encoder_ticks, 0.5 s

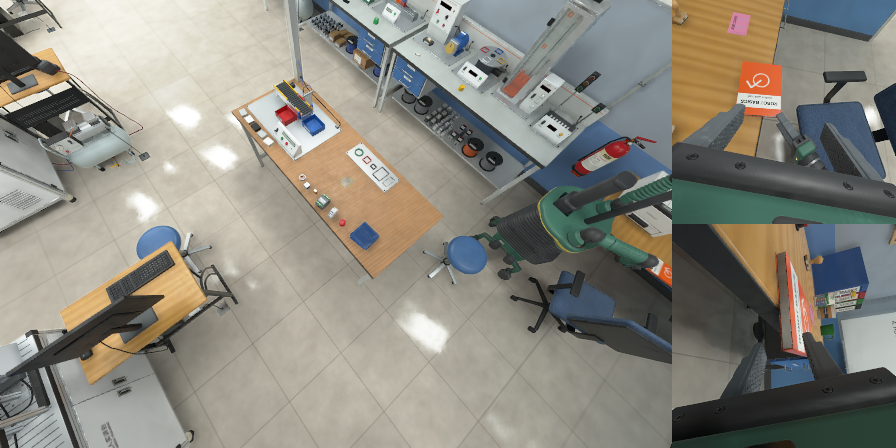R joints -15 78 31 87 -10 -53 62, 602 252 758, 73 64 -24, 18 16 97, 49. L joints -14 -13 -25 126 6 26 163, 494 268 1056, 66 0 -75, 1 -100 0, 99. Torso joints 536. Base. Camera -643 -1917 2434, -25 23 -94, 59 81 4
1873,2938,2406,3043,1930,1447,2749,49,1893,1899,1767,3476,2118,2343,3907,99,536,0,0,2048

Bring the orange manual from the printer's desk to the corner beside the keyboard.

1829,2987,2415,2865,1935,1565,2758,40,1893,1899,1768,3477,2118,2343,3907,99,536,0,0,2048
